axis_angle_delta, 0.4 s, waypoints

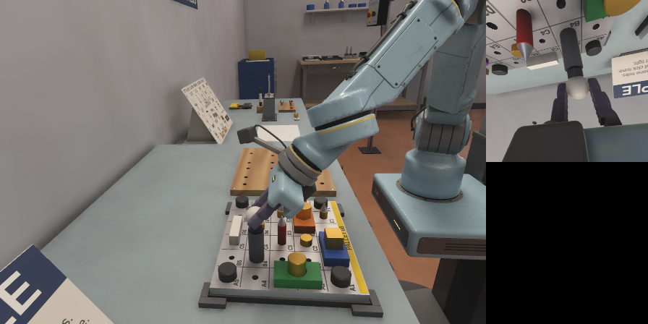R 526 400 99, 64 1 -77, -1 100 1, 30. Base. Camera 489 820 359, 13 -92 -38, -99 -12 -5

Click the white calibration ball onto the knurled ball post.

position: 0.0 0.0 -0.4; rotation: 0.04 0.41 0.91 0.1; gripper: 2.0
base: 0.0 0.0 0.0
